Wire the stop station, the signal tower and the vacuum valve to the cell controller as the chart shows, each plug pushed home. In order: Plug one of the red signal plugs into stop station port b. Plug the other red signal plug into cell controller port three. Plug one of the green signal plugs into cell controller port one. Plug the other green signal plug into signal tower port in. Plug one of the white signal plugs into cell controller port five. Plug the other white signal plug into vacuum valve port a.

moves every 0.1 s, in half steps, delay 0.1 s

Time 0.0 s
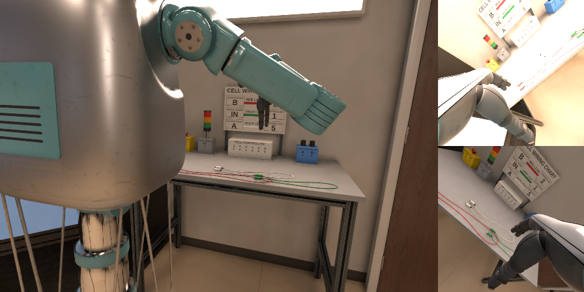C512 R541526476500600500526500597096t515488623i521606624m504606625e554507388 L434532493500600500474500404096t515512623i521394624m504394625e392539440

hold
Rm500498500
Ri498500500m500481499
Ri496500500m500456485
Ri495500500m501444462
Rm502457456
Ri498500500m502481468
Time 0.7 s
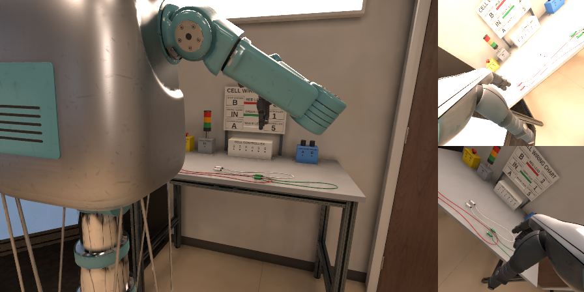C512 R541526476500600500526500596073t515488623i517605624m505548592e554507388 L434532493500600500474500404096t515512623i521394624m504394625e392539440

hold
Rm501499493
Ri499499500m500500495
R491516495503506506500t500506501i499494501 L494512494497500501500e483504502
R479544488508514514500t500511501i500489501 L484532484493500500500e457510503
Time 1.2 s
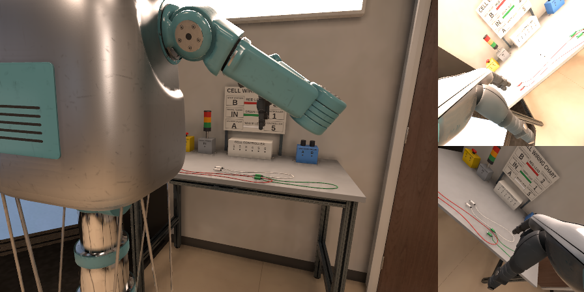C512 R541527475498600501528500596069t515489623i515603624m506544575e554507387 L434533493500600499474499404096t515512623i521394624m504394625e391539440

R467574481515522522500t500512501i500486499 L472552472486500501500e435516497
R455596474520530530500t500511499i500487493 L466566464483502502500e424516488
R451608469521534535500t500511494i500487486 L461572459480502502500e412512488
R447614467520536537500t500513486i501488485 L459572455480502502500e404506490
R449610468521536535500t500511484i501490489 L457570454480500502500e412504481
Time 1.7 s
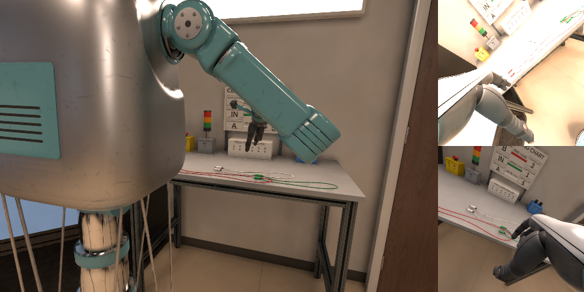C512 R529551470474595520552496585037t516509619i516580612m506544574e540523368 L425549483498599485473485405096t515512623i521394624m504394625e370542438

R453604470520532533500t500509487i501490495 L455568450480500502500
R460590474517528526500t501511494i501491499 L455564446480502502500
R467572481513522521500t502510498i501495500 L457560443480502502500
R479546488508514514500t502510499i501495500 L455556442480500502500
R491520495t500502499i501495498m500500499 L455554439480500502500
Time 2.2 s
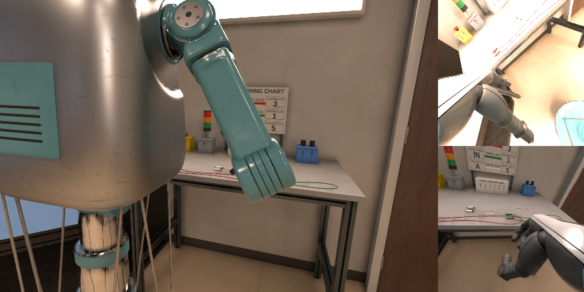C512 R519572464461583539570500571016t517525607i517568608m506544574e518534355 L414565468496595468472468409096t515512623i521394624m504394625e355543424

R498504499t499496500i500498500m500499500 L452550435482500503500
Rt499500500m500499500 L453546433482502503500
Rt501502500m500500501 L452540431482502503500
Rt501504500 L451538430482500503500
Rt501505499i501494498m500501499 L450534427482500503500
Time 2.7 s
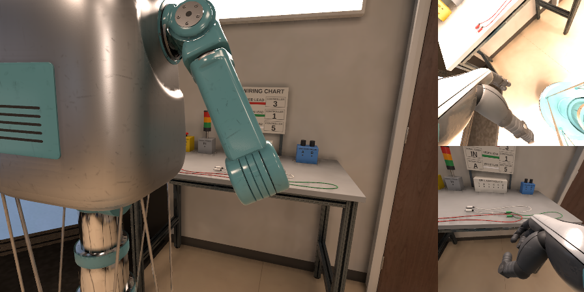C512 R519572464461583540571500571013t517526606i517566608m506543575e517534355 L401576450494588453473453416096t515512623i521394624m504394625e341539409

Rt501511496i502488495m500500497 L451528425480502502500
Rt500502499i500498499m500500499 L453522426482502503500
Rt500498501i499505502m500500501 L455520430483500502500
L461516440485500503500
L469512450487502502500
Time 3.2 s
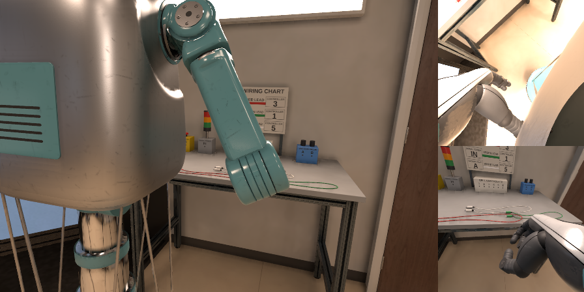C512 R519572464461583540571500571010t518529606i518565607m506543574e517534355 L390582431492579440473440425096t515512623i521394624m504394625e330530396

L479508469
L492504486497500501500
hold
hold
hold
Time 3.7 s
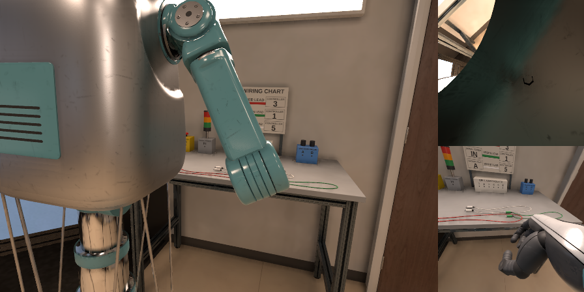C512 R519572464461583539571500571011t518528606i517566608m506544574e517534355 L387583426491577437473437427096t515512623i521394624m504394625e327528394

B501500501
B505503509
B513507522
B522512537
B530517550
L498500503 B536521561
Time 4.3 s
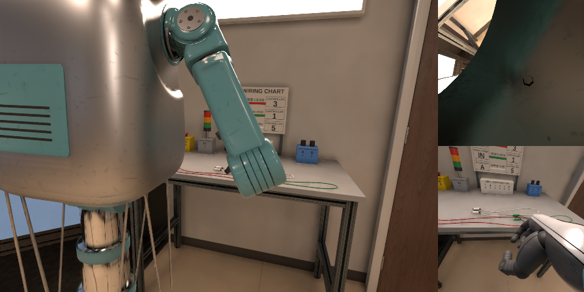C512 R511572479458583536565500576011t518528606i517566608m506544574e518534374 L383583430496577437479437425096t515512623i521394624m504394625e325528393

B540524568
B541525571
B541525571
B540524569
B536521563
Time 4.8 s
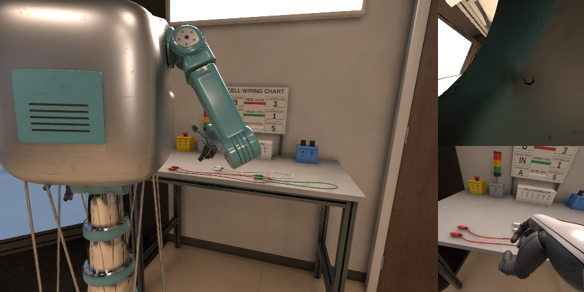C512 R476572522450583524543500590011t518528606i517566608m506544574e511534422 L365583442513577438499437422096t515512623i521394624m504394625e319527390

B531518553
B524514541
B516509527
B507504513
hold
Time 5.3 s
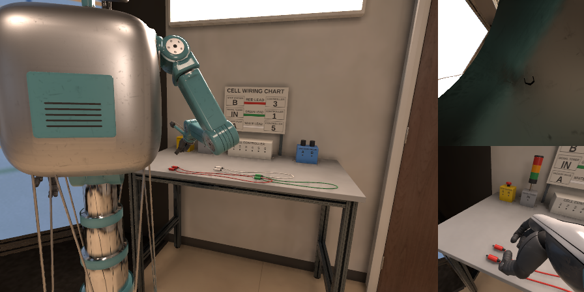C512 R450572543447583515528500596011t518528606i517566608m506544574e502534446 L353583446523577441512437423096t515512623i521394624m504394625e317528388

hold
hold
hold
hold
hold
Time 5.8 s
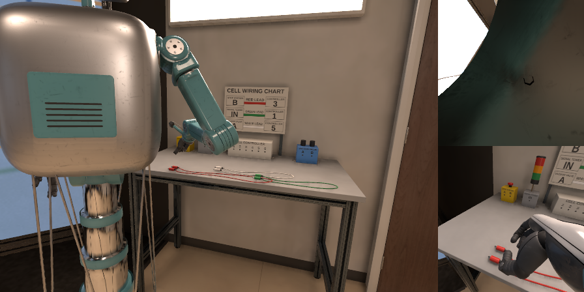C512 R450572542446583515528500596011t518528606i517566608m506544574e502534446 L353583446522577441512437423096t515512623i521394624m504394625e317528388

hold
R500508500e490512497 L500508500e499506502
R500524500e480532491 L500524500e497520501
R500542500e474548489 L500540500e496534502
R500552500e474554489 L500550500e497540501
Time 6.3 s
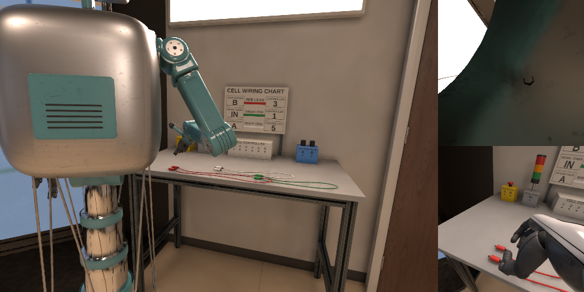C512 R450575542446583515528500596011t518528606i517566608m506544574e499539444 L353586445522577441512437423096t515512623i521394624m504394625e316531388

R500554500e475554492 L500552500e499540502
R500548500e479552492 L500548500e499540502
R500534500e482550494 L500536500e497538501
R500516500e484536495 L500518500e496528500
Re490518497
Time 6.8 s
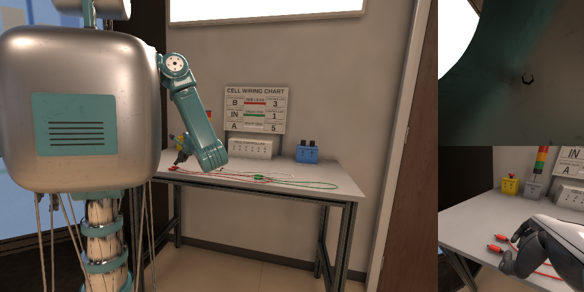C512 R450587542446583515528500596011t518528606i517566608m506544574e494552442 L353598446522577441512437423096t515512623i521394624m504394625e316541389

hold
hold
hold
hold
R486510501
R472518500
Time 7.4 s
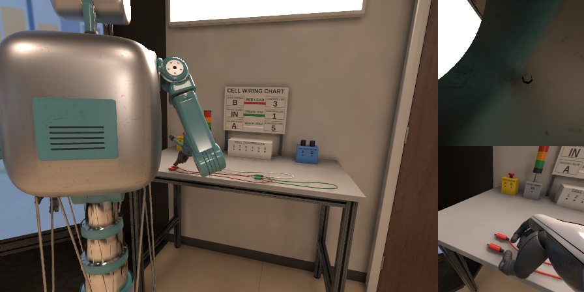C512 R450587542446583516528500596011t518528606i517566608m506544574e492553442 L353598445522577441512437423096t515512623i521394624m504394625e316541389

R466524503500502500500
R468528507
R478532515
R487532518
R497526517
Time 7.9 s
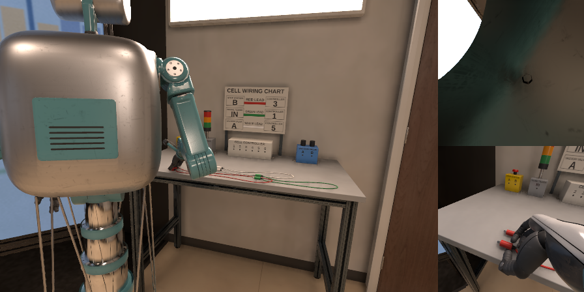C512 R443594545446583516528500596011t518528606i517566608m506544574e485556445 L353598445522577441512437423096t515512623i521394624m504394625e316541389

R500520512
R500510507
hold
Rt499499500
Rt499503500i500498500
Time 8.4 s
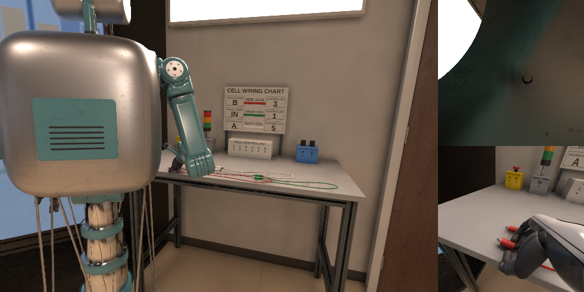C512 R443597547446583516528500596011t518528606i518565607m506544574e485557446 L353598445522577441512437423096t515512623i521394624m504394625e316541389

Rt500505500i501496500
hold
Ri501496500
Ri500496500
R501504498t499501501i500496501
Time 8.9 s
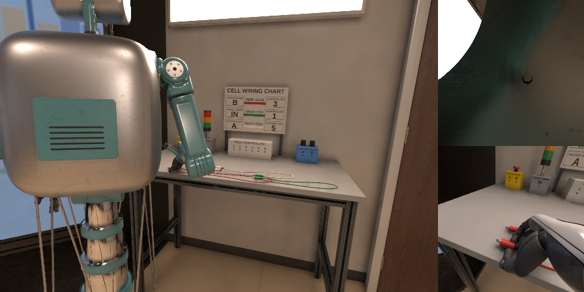C512 R442597547446583516528500596004t518533606i519561607m506544574e485557446 L353598445522577441512437423096t515512623i521394624m504394625e316541389

Rt499502500i499501500
Rt500506497i501493497m500500499
Rt501514492i503486492m500500497
Rt502519488i504480488
Rm500500497
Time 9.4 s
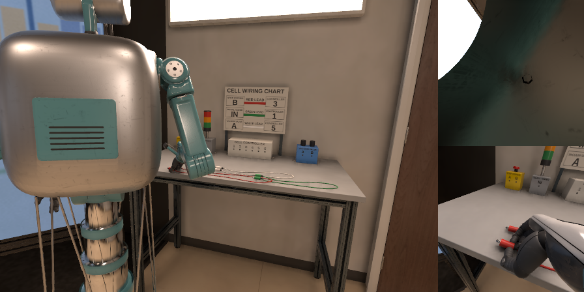C512 R443597547446583516528500596001t518535605i519558607m506544572e485557446 L353598445522577441512437423096t515512623i521394624m504394625e316541389

R500494500t502519489m500500497
R500486500m500500497
R500472500t501517490i503483490m500500497
R501466498t501513493i502486493m500500497
R500460500t500509495i501490495m500500497
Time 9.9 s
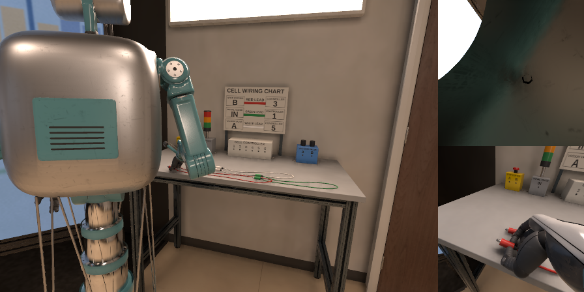C512 R443593547446583516528500596000t518536606i519558607m506544568e485556446 L353598445522577441512437423096t515512623i521394624m504394625e316541389

R500460500t501507496i501491496m500500497
R500474500m500500497
R500490500
hold
Rm500501499
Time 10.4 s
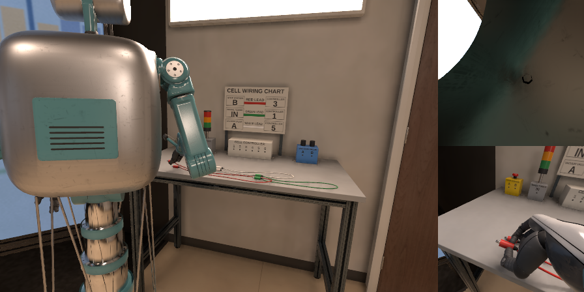C512 R443587547447583516528500596001t518534606i519558608m506544564e486556447 L353598445522577441512437423096t515512623i521394624m504394625e316541389

hold
B503498503
B513491513
B526482525
B537475536
B543472541
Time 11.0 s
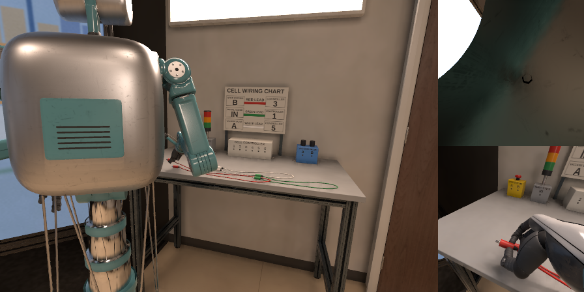C512 R440587556446583513523500597002t518534606i519558608m506545563e489556463 L356598451526577442516438424096t515512623i521394624m504394625e323541394

B542473540
B535477533
B523485523
B509494510
hold
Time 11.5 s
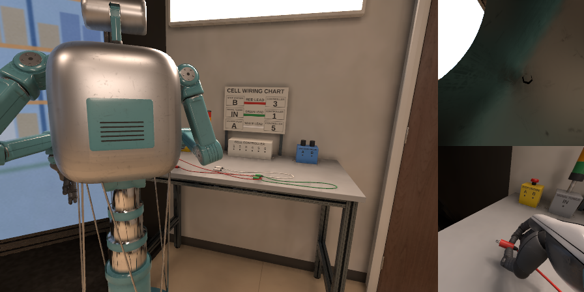C512 R432588581444583506511500599002t518534606i519558608m506545563e491556490 L361598466532577445525437426096t515512623i521394624m504394625e334541403

hold
hold
hold
hold
hold
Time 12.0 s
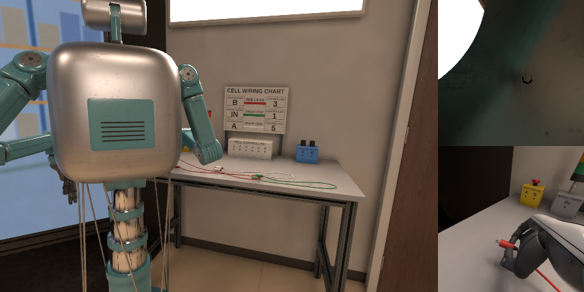C512 R431587580445583507512500599002t518534606i519558608m506545563e491556489 L361598465532577445525437426096t515512623i521394624m504394625e333541403

R502494513495512504500
R504488528489524510500
R506482541484534516500e470512527
R507478548482540519500e482508543
R508478553482546519500e486506552
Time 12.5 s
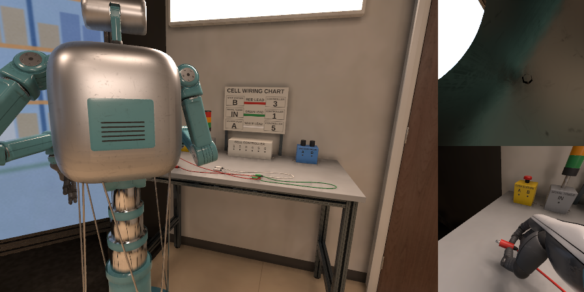C512 R432584586439579510529510595002t518534606i519558608m506545563e486558494 L361598465532577445525437426096t515512623i521394624m504394625e333541403

R508482553479548520500t501511495i501490494e480506553
R508488553479548520500t502513493i502488492e471504550
R508494553481546521500t502515492i503486491e472502553
R505498554481546521500t502517490i503485490e481498556
R505500554479548520500t502519489i504483489e476496558
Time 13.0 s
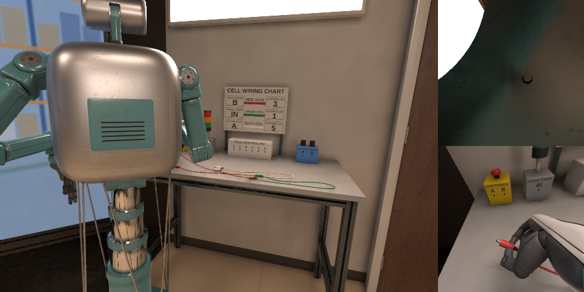C512 R434581601432570524561534572001t518535606i518558607m506545563e480559508 L361598465532577445525437426096t515512623i521394624m504394625e333541403

R505500554479548520500i504482489e473492558
R506502552479548520500e470490556
R506502552479548520500e475486559
R505500554481548521500e472484560
R505502554481546521500e478480561
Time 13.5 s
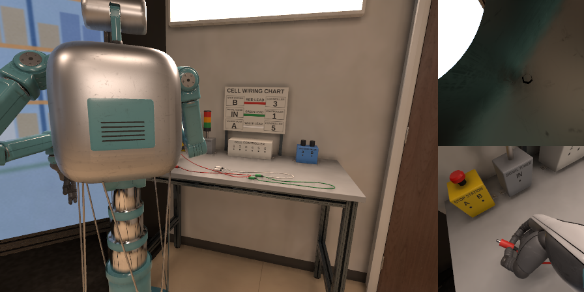C512 R435581616434563540575558533001t518535606i519557607m506545563e473556523 L361598465532577445525437426096t515512623i521394624m504394625e333541403

R505502554479546520500e472476560
R505504554479548520500e467472560
R505506554479548520500e474468561
R507510555482544519500e475464559
R509512556484538516500e471462557
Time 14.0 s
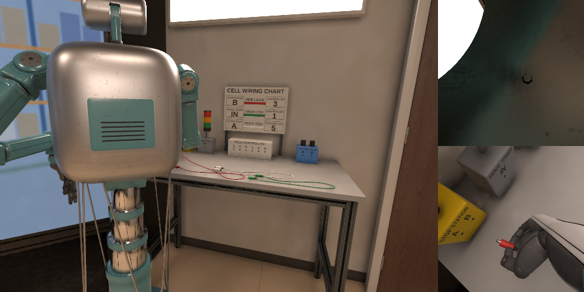C512 R437582630443560556567573490001t518535606i519557607m506545563e466549539 L361598465532577445525437426096t515512623i521394624m504394625e333541403

R509516552489524510500
R512516546495512504500
R511512529
hold
Rt502518489i504484489
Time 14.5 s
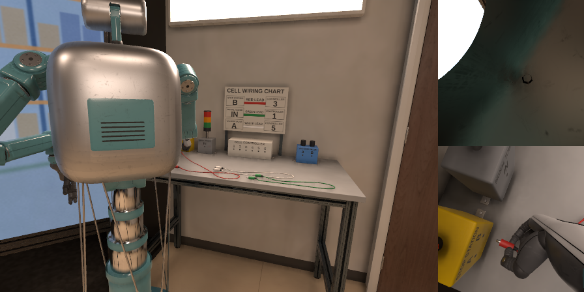C512 R440585642447560560559577475001t518535606i519557607m506545563e462542548 L361598465532577445525437426096t515512623i521394624m504394625e333541403

Rt502514492i503487492m500501499
Rt501510495i502491495m500501498
Rt501508496i502492496m500501499
R499500502
R502502513503498499500m500500501
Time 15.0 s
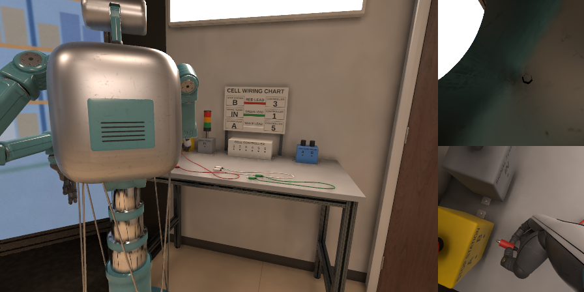C512 R440585641448560560559576475002t518534606i519558607m506546561e462542548 L361598465532577445525437426096t515512623i521394624m504394625e333541403

R506502525505494499500
R508502526
R507500520
R506498517
R505498515
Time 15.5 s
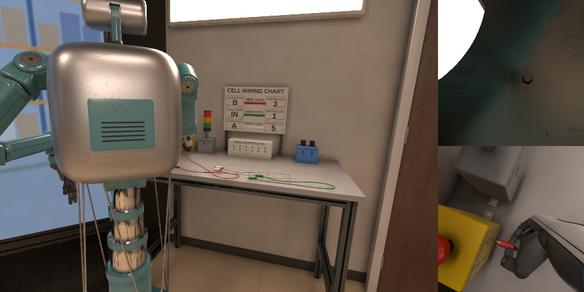C512 R441586647446559560560577479002t518534606i520558607m506546562e462538552 L361598465532577445525437426096t515512623i521394624m504394625e333541403

R505500512
R504500509
R505496512
R505496515t502511494i501490494m500499500
R504496516t502513493i501488493
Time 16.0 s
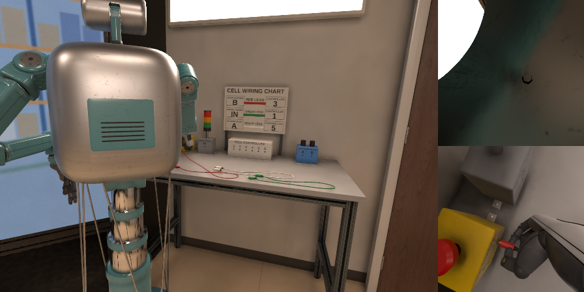C512 R442586649446560560561576478002t518534606i520558607m506546562e462536554 L361598465532577445525437426096t515512623i521394624m504394625e333541403

R504496516t503515492i502486492
R506496517503500499500t503517491i503485491
R508496518t504518489i504483489
R507494520t505519489
R504496516
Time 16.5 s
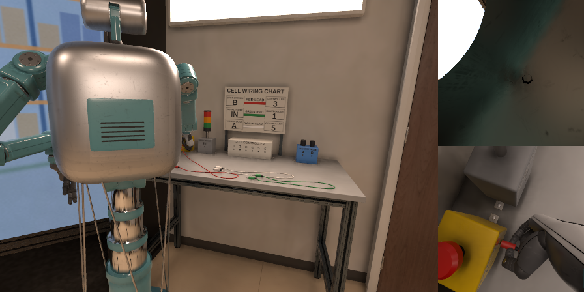C512 R442586651446559560561577479001t516535605i519558607m506545562e462534556 L361598465532577445525437426096t515512623i521394624m504394625e333541403

R505494515
hold
Rt504519489i504482489
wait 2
R501498505
R499498497
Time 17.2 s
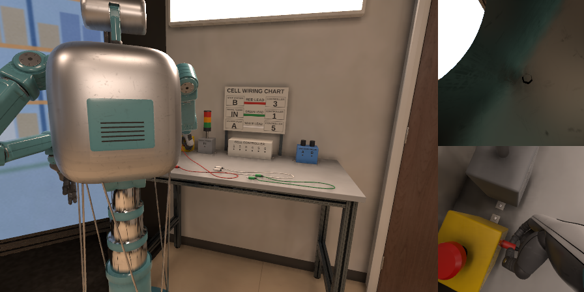C512 R442586651447559560561576478001t516535605i518558607m506545562e461534555 L361598465532577445525437426096t515512623i521394624m504394625e333541403

R499500495
Rt503515492i503486492
Rt500505498i501495498
R500500500t499500500i500501500
Rt499499500
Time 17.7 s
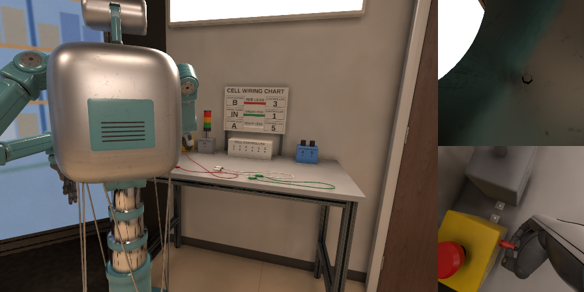C512 R442586650447559561561577479002t517534606i518558607m506545562e462535554 L361598465532577445525437426096t515512623i521394624m504394625e333541403

Rt500498499i500502499
Rt500497500i500502499
Rt499494501i499506500m500500502
Rt500494501i499506500m500499506
Rt500497500i499504501m500498507
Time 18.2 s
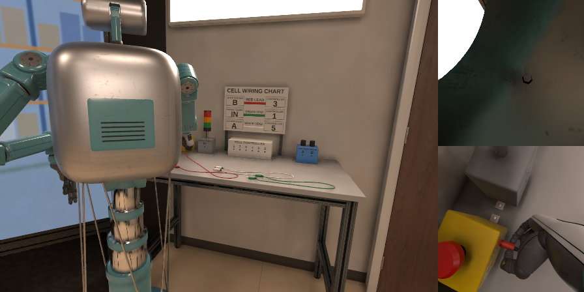C512 R442586650446559560561577479009t516529607i518563607m506545563e462535554 L361598465532577445525437426096t515512623i521394624m504394625e333541403

Rm500499508
R501496498t501501500m500500506
R513484482
R526470460500498500500m500500502
R532464429503490495500
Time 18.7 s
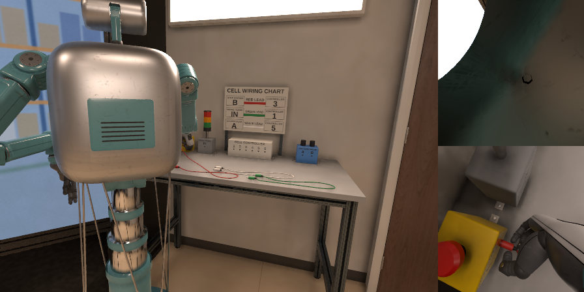C512 R444584648447559560561577479012t517528607i517566608m506543573e464539551 L361598465532577445525437426096t515512623i521394624m504394625e333541403

R528464408509480489500m500500501e557564418
R522474399515468483500
R513482401518456478500
R512490403519452476500
R511492405519452476500
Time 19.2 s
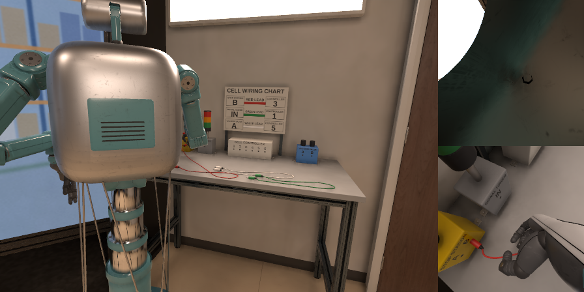C512 R450576624441561553573568504011t517528607i517566608m506543574e480553528 L361598465532577445525437426096t515512623i521394624m504394625e333541403

R510494407520452474500e583510414
R509496408520452474500e585496413
R510500407519452476500e584486412
R510500407519452476500e581476413
R510500407519452476500e580466415
